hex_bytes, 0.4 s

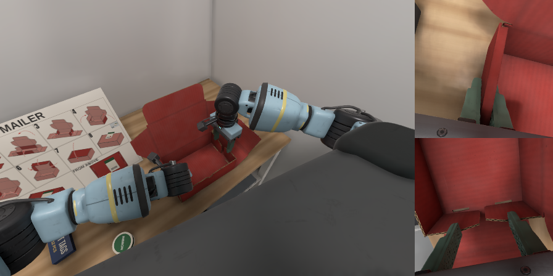R 58 532 394, -1 100 1, -61 -1 79, 63. L -136 582 273, -29 86 41, 81 0 58, 9. Base. Head -25 52. Camera 614, 0 79 62, 100 0 0

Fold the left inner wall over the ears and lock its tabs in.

8687F77FF8008008006A37DD808847800800800EE9800800800800800
